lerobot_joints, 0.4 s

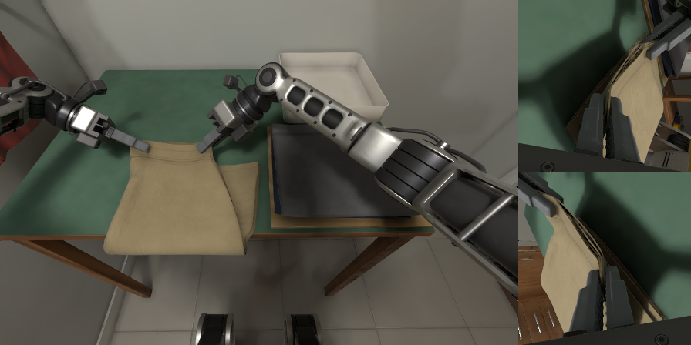R joints 58 3 -59 58 95 -72 -7, 480 124 836, -22 74 -63, 62 -39 -68, 5. L joints 65 55 -79 63 -41 80 138, 480 264 838, -9 -82 -56, -56 -43 71, 5. Torso joints 355. Base. Head 0 53. Camera 115 0 1220, 61 0 -79, 0 -100 0
{"right_j1.pos": 58.4, "right_j2.pos": 3.0, "right_j3.pos": -59.0, "right_j4.pos": 57.6, "right_j5.pos": 94.7, "right_j6.pos": -71.7, "right_j7.pos": -7.3, "right_grip.pos": 5, "left_j1.pos": 64.9, "left_j2.pos": 55.0, "left_j3.pos": -79.1, "left_j4.pos": 63.2, "left_j5.pos": -41.1, "left_j6.pos": 80.0, "left_j7.pos": 137.9, "left_grip.pos": 4, "t1.pos": 354.7, "forward.pos": 0.0, "left.pos": 0.0, "turn_left.pos": 0.0, "pan.pos": 0.0, "tilt.pos": 52.6}

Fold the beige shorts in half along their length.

{"right_j1.pos": 61.4, "right_j2.pos": -2.3, "right_j3.pos": -58.4, "right_j4.pos": 43.8, "right_j5.pos": 96.6, "right_j6.pos": -75.3, "right_j7.pos": -8.2, "right_grip.pos": 0, "left_j1.pos": 67.2, "left_j2.pos": 49.0, "left_j3.pos": -81.4, "left_j4.pos": 53.9, "left_j5.pos": -42.9, "left_j6.pos": 84.1, "left_j7.pos": 143.2, "left_grip.pos": 4, "t1.pos": 354.7, "forward.pos": 0.0, "left.pos": 0.0, "turn_left.pos": 0.0, "pan.pos": 0.1, "tilt.pos": 52.5}
